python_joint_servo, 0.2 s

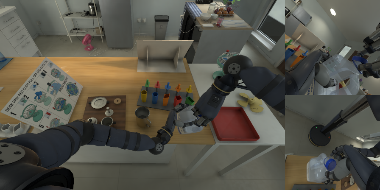R joints 76 27 -78 88 98 -93 -116, 511 -74 1150, 34 15 -93, -93 16 -32, 55, tips 15 12 124, 24 82 126, 6 82 125, -10 41 66, -22 39 60. L joints 37 21 -88 81 101 59 20, 558 -41 1073, 56 -83 0, -78 -53 -33, 60, tips 4 -6 123, 21 -81 126, 3 -82 126, -12 -85 122, -28 -85 109. Torso joints 911. Base. Head 22 48. Camera 126 29 1621, 62 25 -74, 38 -93 0
right.servo_j([1.329, 0.476, -1.354, 1.538, 1.715, -1.625, -2.019])
right.gripper.move(0.055)
right.move_thumb(0.015, 0.012, 0.124)
right.move_index(0.024, 0.082, 0.126)
right.move_middle(0.006, 0.082, 0.125)
right.move_ring(-0.010, 0.041, 0.066)
right.move_little(-0.022, 0.039, 0.060)
left.servo_j([0.639, 0.368, -1.541, 1.411, 1.756, 1.031, 0.354])
left.gripper.move(0.060)
left.move_thumb(0.004, -0.006, 0.123)
left.move_index(0.021, -0.081, 0.126)
left.move_middle(0.003, -0.082, 0.126)
left.move_ring(-0.012, -0.085, 0.122)
left.move_little(-0.028, -0.085, 0.109)
torso.move(0.911)
base.move(0.000, 0.000, 0.000)
head.move(0.384, 0.837)

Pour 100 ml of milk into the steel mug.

right.servo_j([1.348, 0.451, -1.377, 1.534, 1.690, -1.679, -2.102])
right.gripper.move(0.054)
right.move_ring(-0.010, 0.041, 0.065)
right.move_little(-0.021, 0.039, 0.060)
left.servo_j([0.639, 0.368, -1.540, 1.417, 1.754, 1.034, 0.348])
left.gripper.move(0.046)
left.move_thumb(0.013, -0.060, 0.108)
left.move_index(0.020, -0.052, 0.119)
left.move_middle(0.004, -0.064, 0.122)
left.move_ring(-0.012, -0.078, 0.121)
left.move_little(-0.027, -0.082, 0.109)
